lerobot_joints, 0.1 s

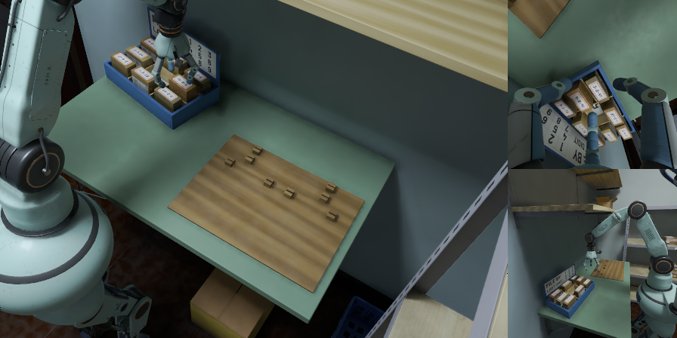R joints 0 19 103 0 52 -109, 473 0 200, 0 0 -100, -33 94 0, 70, tips 0 -43 147, 37 21 147, -37 22 147. Torso joints 310. Base. Camera -302 -671 1047, 57 28 -78, 53 -85 8
{"j1.pos": 0.1, "j2.pos": 19.4, "j3.pos": 103.4, "j4.pos": 0.1, "j5.pos": 52.2, "j6.pos": -109.5, "grip.pos": 49, "thumb_x.pos": 0.0, "thumb_y.pos": -43.0, "thumb_z.pos": 146.9, "index_x.pos": 37.4, "index_y.pos": 21.4, "index_z.pos": 146.9, "middle_x.pos": -37.1, "middle_y.pos": 21.8, "middle_z.pos": 147.2, "t1.pos": 310.1, "forward.pos": 0.0, "left.pos": 0.0, "turn_left.pos": 0.0}

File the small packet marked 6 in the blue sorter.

{"done": true}
